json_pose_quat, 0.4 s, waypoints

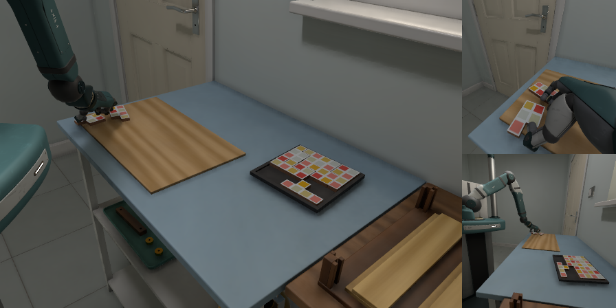R 67 565 28, -43 39 -82, 67 75 0, 35, tips 16 13 110, 16 81 111, 7 44 64. Base. Camera 505 -426 518, -3 86 -52, 100 5 2
{"arm": {"position": [0.067, 0.565, 0.028], "rotation": [0.283, -0.339, -0.891, -0.109], "gripper": 0.035, "thumb": [0.016, 0.013, 0.110], "index": [0.016, 0.081, 0.111], "middle": [0.007, 0.044, 0.064]}, "base": [0.000, 0.000, 0.000]}

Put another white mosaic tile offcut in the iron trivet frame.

{"arm": {"position": [0.064, 0.566, 0.030], "rotation": [0.109, -0.170, -0.979, -0.021], "thumb": [0.016, 0.012, 0.110], "middle": [0.007, 0.043, 0.073]}, "base": [0.001, 0.000, -0.001]}
